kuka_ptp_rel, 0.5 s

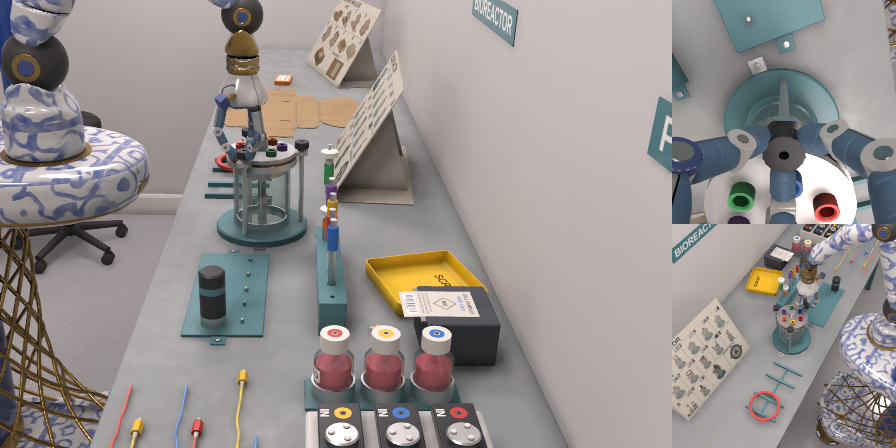R joints -8 16 2 124 -1 40 -127, 418 61 196, -1 -1 -100, -74 67 0, 21, tips 0 -18 146, 16 9 146, -16 8 146. Torso joints 578. Base. Camera 702 -1297 668, -7 91 -41, 100 9 3

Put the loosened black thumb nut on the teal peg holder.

PTP_REL {A1 7.09, A2 0.01, A3 8.10, A4 -0.16, A5 -3.60, A6 0.56, A7 -36.49}
GRIP(6.0)
